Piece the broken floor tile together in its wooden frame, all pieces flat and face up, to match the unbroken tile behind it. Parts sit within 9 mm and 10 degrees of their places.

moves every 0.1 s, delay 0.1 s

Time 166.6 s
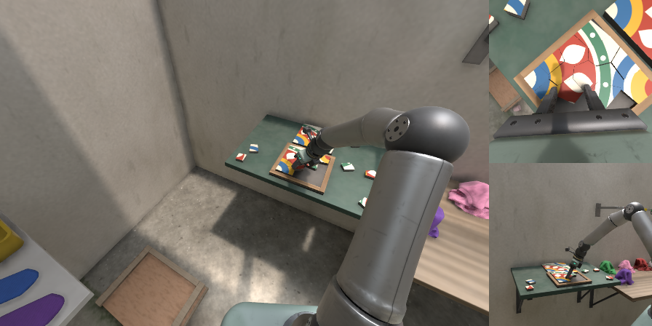C544 R564656410482591537590500543052e575547317

R500502500
R500501500500500500510
R500500500500500500506
R500500500
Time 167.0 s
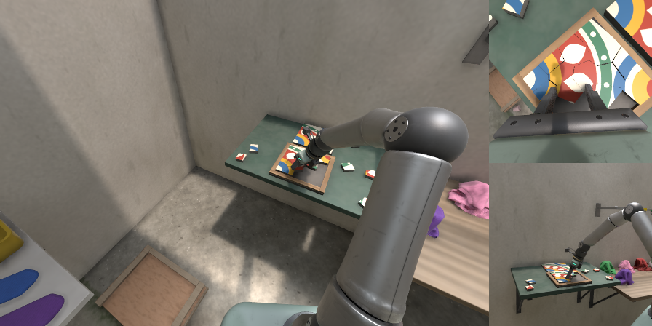C544 R564656410482591537590500543058e575547317

hold
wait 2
R500497500
R501494499499501500512
R506489495497507502500
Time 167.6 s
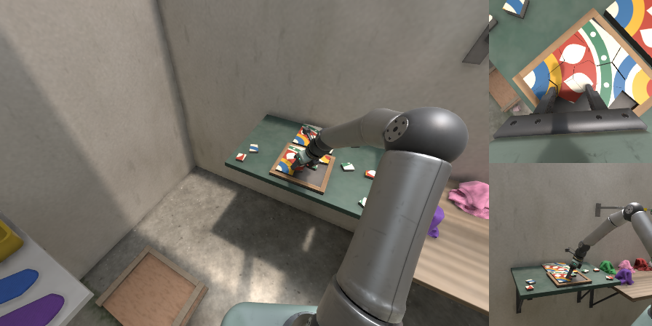C544 R564656410482591537590500543058e575547317

R514487489495514504500
R526488479491524506500
R535491471488534508500
R538495468487539509500
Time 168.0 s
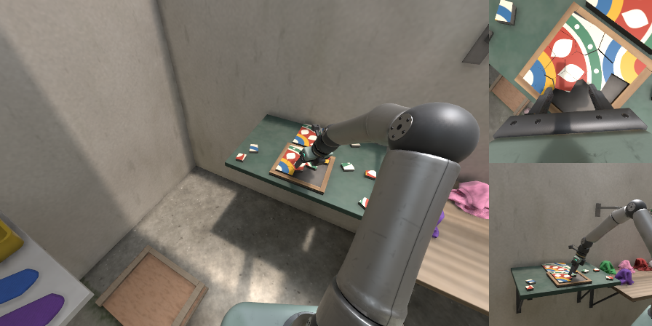C544 R572651403485594531598510515070e572542311

R540498467487540508500e498493491
R541500467487541506500
R541501467488542505500
R540502467489542504500
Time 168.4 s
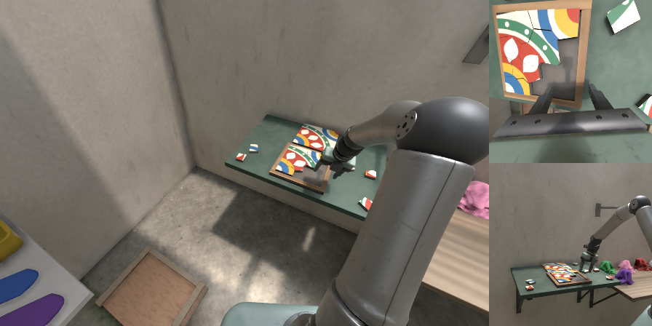C544 R590650389491598520585518451070e571539308

R541503466489542503500
R541504466489542502500
R539504468490541500500
R535506471492537499500
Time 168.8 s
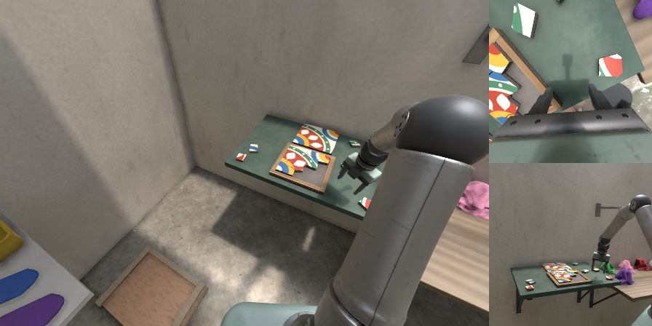C544 R608651374496600508537509408070e570539309

R529509476494530499500
R521511483496521499500
R513512489497514498500
R506507495
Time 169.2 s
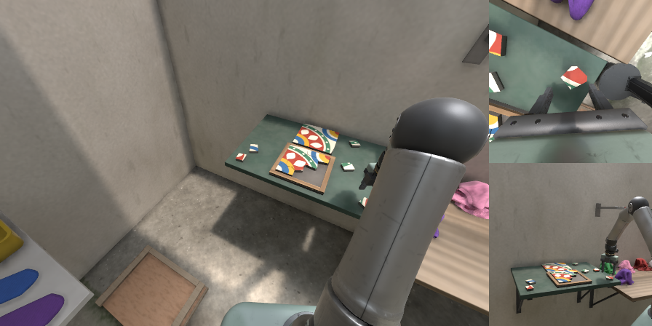C544 R619654365499600501500501400070e571541311

R502502499
R500500500500500500500
hold
R500501500
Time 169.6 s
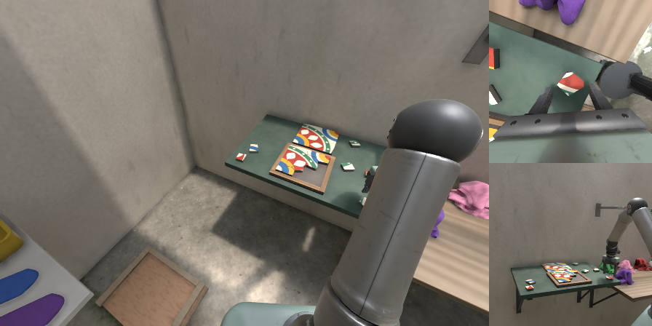C544 R621656364500600500493500400070e571542312

R501506500
R501511500
R500511500
R500508500
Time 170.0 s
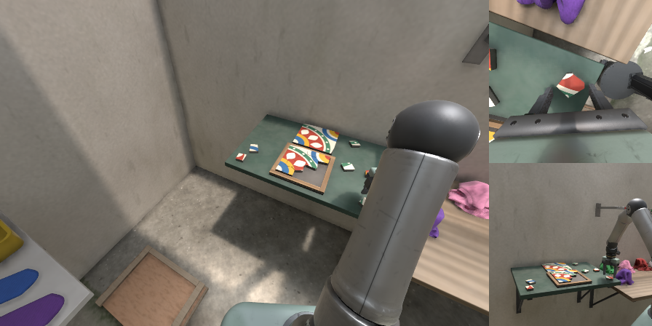C544 R621660364500600500494500400070e572543314

R500505499
R500503500500500500483
R500501500
hold
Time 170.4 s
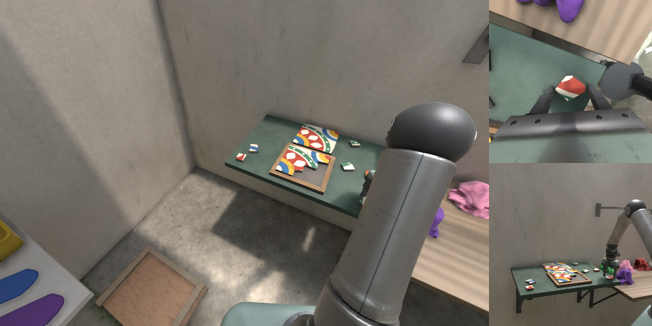C544 R621661364500600500494500400058e573544314

hold
R500499500500500500494
R500494500
R500488501500498500500
R497482503500492500500
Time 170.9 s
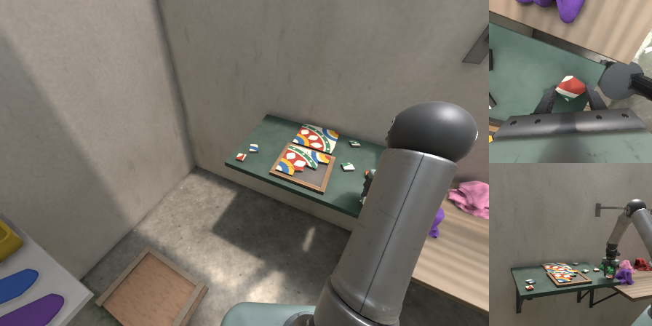C544 R621659364500600500495500400058e572543313

R493480506500484500500
R487482511500472500500
R483487516500461500500
R481492518500456501500
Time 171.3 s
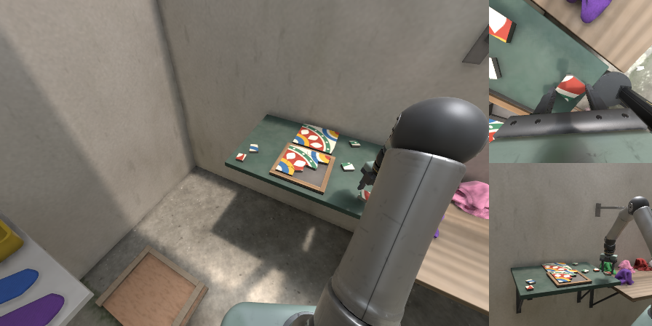C544 R616651368500600500536500407058e571540310

R481497518500455501500
R481500518500455500500
R480500518500455500500
R480500519500455500500
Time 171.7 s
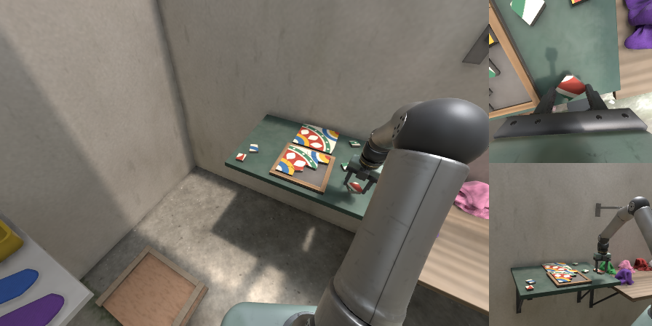C544 R607651376500600500587500451058e572541310

R480500518500454500500
R480500518500454500500
R481499518501455500500
R481500518500455500500e509507504
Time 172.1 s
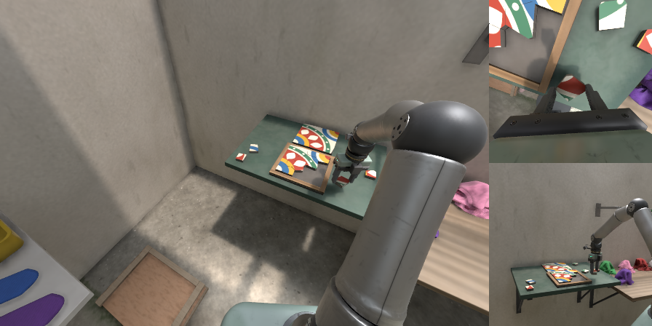C544 R598651384500600500598500520058e574543312

R481500518500454500500
R481500518500454500500
R480500518500455500500
R480500518500455501500
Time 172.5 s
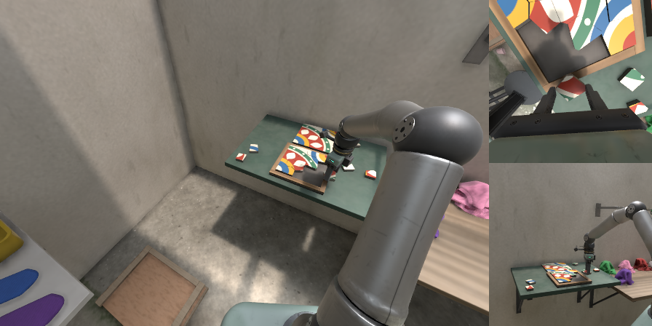C544 R590651392500600499562500579058e577547315

R480500519500454501500
R480500518501454500500
R481501518501456500500
R484501515500461500500
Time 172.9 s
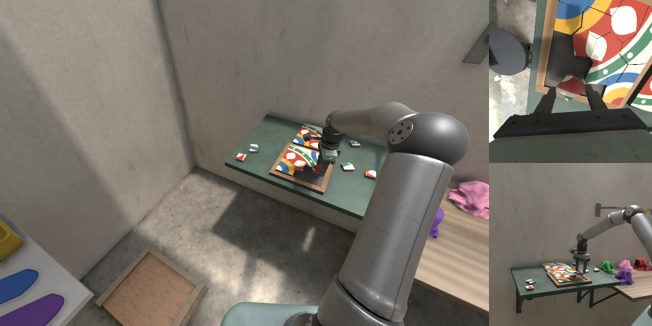C544 R581651401500600500496500600058e579552319

R486502513500467500500
R489502509500476500500
R494502506500485500500
R497500503500493500500
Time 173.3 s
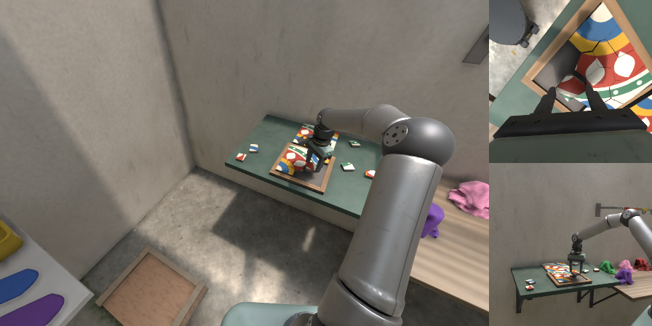C544 R576652405500600500459500591058e580556322

hold
R500500500
hold
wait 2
R499504499
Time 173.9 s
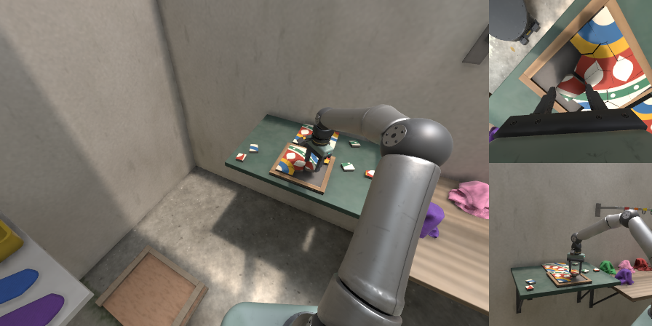C544 R576652405500600500457500590058e580556323

R499508499
R500509499
R500508500
R499506501
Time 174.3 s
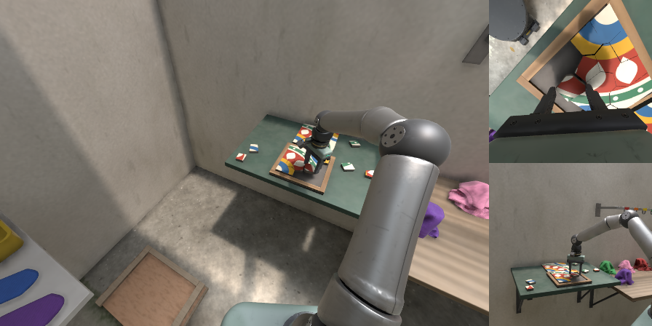C544 R576655405500600500457500590058e580557324

R499505502
R500504502
R500504502
R500503501
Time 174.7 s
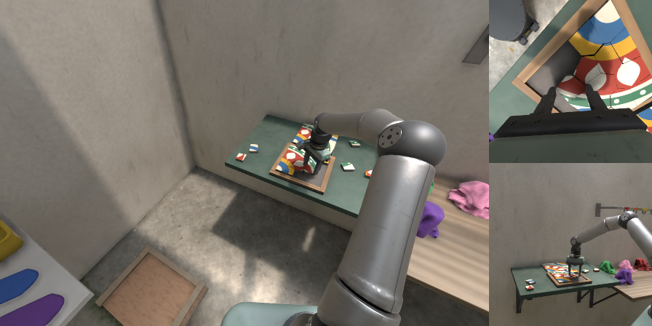C544 R575657406500600500457500590058e580559325

R500502500500500500510
R500501500500500500506
hold
hold
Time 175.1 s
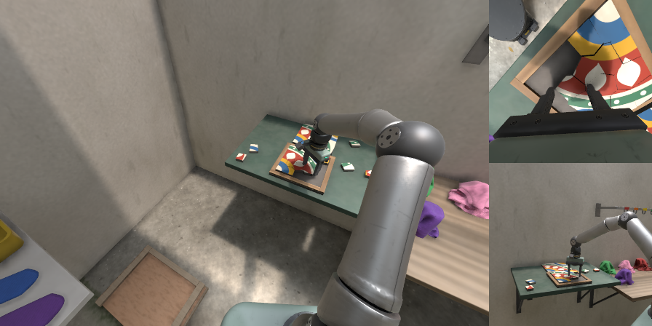C544 R575658406500600500457500590064e580559325

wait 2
R500498500
R499494501500500500489
R492489506501496500500
R482488513502492500500
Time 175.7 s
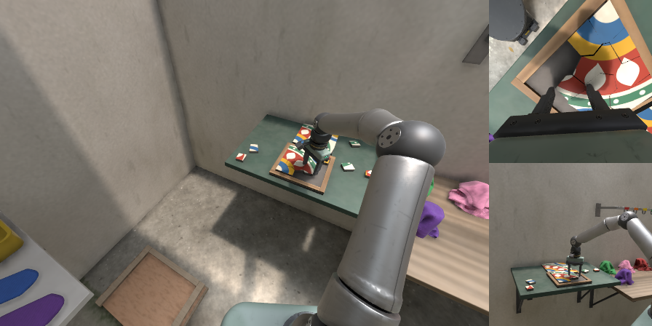C544 R575656406500600500457500590052e580558325

R468490523503485499500
R457494531504479498500
R451497535505477498500
R450498537505476498500
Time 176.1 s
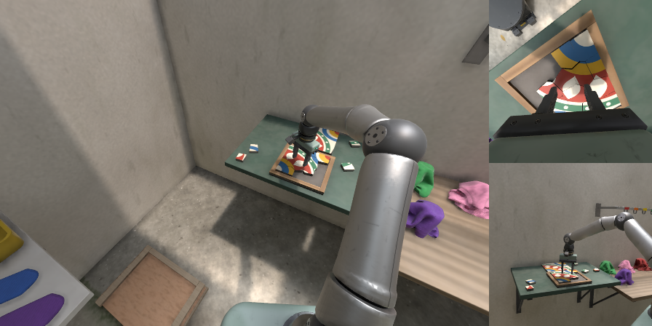C544 R559652417501600505435497576053e572563332

R449499537505476497500
R449500536505477496500
R450500536505477496500
R451501536505477496500
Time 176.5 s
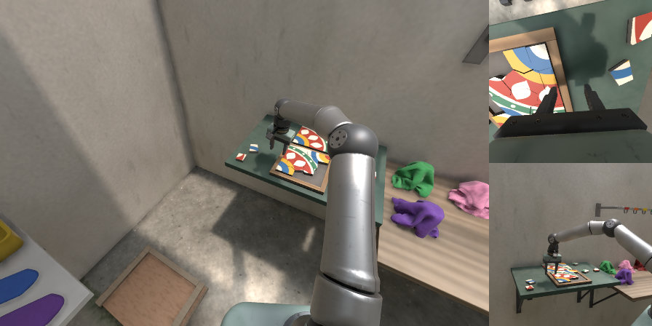C544 R537652433503599513412496547053e557574342

R456504532505480496500
R464507526504483497500
R475510518503488498500
R484511512502493498500
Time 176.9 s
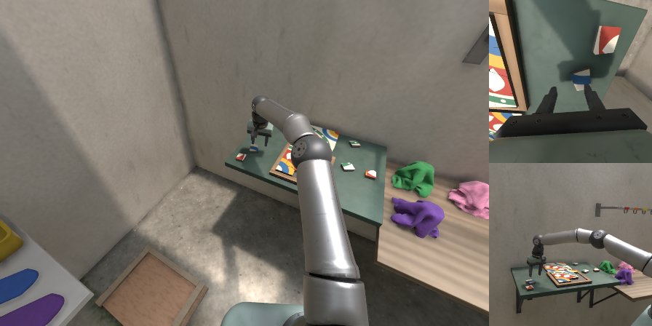C544 R519654446503598519402499520053e542589349

R493507506501497499500
hold
hold
hold
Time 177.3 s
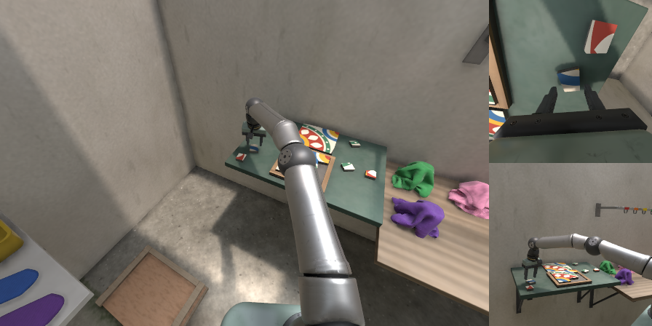C544 R516657448503598520401500515053e539592350

R500504500
R500509501
R500511501
R500509500
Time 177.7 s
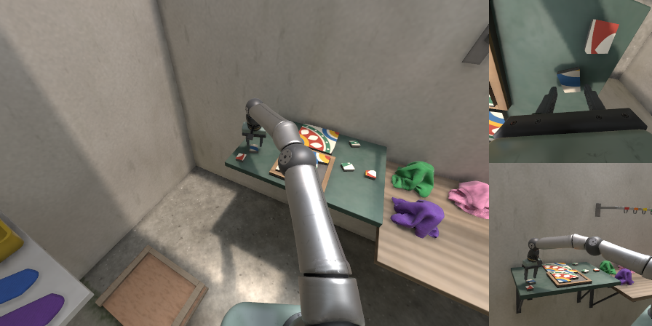C544 R516658449503598521401500515053e539593350

R500506499
R500503500500500500482
R500501500
hold
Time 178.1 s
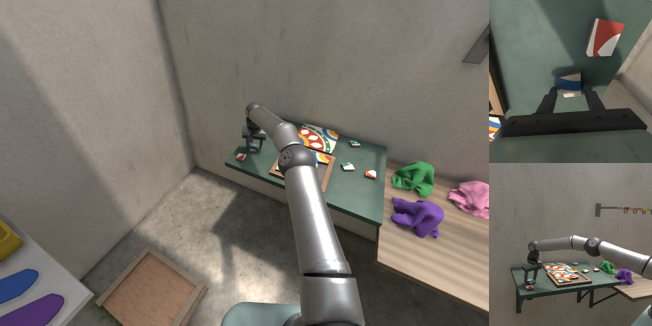C544 R516661449503598521401500516051e539594350

hold
R500499500
R500494500
R501487500500501500500
